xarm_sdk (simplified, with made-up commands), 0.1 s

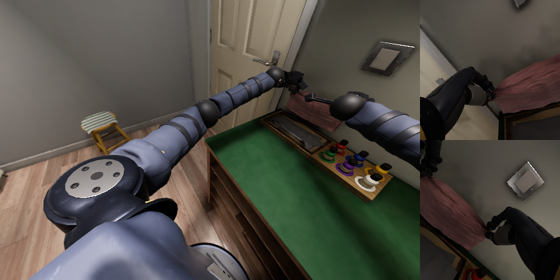R 798 -24 170, 53 -17 -83, 84 -5 55, 4, tips 14 45 124, 22 58 127, 4 71 124, -12 59 122, -27 62 109. L 863 181 168, 53 -17 -83, -83 10 -55, 0, tips 15 -42 125, 21 -58 125, 5 -55 127, -13 -49 122, -28 -51 109. Base. Camera 110 54 488, 52 47 -72, 67 -74 0
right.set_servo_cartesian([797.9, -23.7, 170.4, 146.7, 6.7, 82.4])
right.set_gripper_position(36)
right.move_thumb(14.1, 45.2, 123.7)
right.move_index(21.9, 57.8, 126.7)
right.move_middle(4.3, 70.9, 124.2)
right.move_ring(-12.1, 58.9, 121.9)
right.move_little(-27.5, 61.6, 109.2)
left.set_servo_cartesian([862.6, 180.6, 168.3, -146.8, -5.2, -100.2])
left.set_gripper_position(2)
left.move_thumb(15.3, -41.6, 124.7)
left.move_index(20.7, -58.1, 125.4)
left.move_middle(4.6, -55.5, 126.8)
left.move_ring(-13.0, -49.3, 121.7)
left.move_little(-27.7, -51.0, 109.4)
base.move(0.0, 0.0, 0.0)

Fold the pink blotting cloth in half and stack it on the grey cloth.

right.set_servo_cartesian([810.4, -27.9, 145.5, 144.9, 6.9, 82.2])
right.set_gripper_position(1)
right.move_thumb(16.6, 59.3, 118.1)
right.move_index(20.5, 46.0, 122.6)
right.move_middle(4.3, 70.8, 124.2)
right.move_ring(-12.1, 58.8, 121.9)
right.move_little(-27.4, 61.5, 109.3)
left.set_servo_cartesian([875.8, 177.2, 144.4, -144.8, -5.3, -100.1])
left.set_gripper_position(0)
left.move_thumb(16.3, -59.5, 117.7)
left.move_index(20.3, -49.4, 122.4)
left.move_middle(4.8, -46.9, 122.7)
left.move_little(-27.6, -51.0, 109.4)
